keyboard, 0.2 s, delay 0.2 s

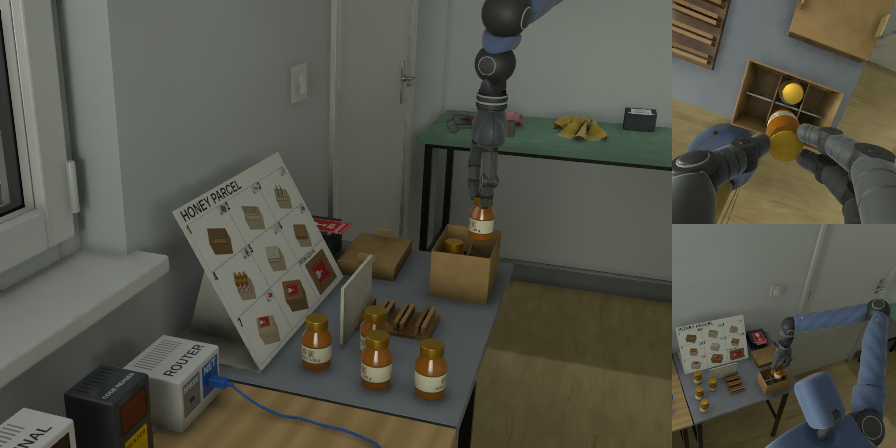R 307 457 1483, 0 100 4, 5 -4 100, 27, tips 0 -25 176, 15 23 177, -15 25 178. Base. Camera 661, 1 33 94, 100 -2 0

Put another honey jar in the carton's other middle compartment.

> d2 f18 x15
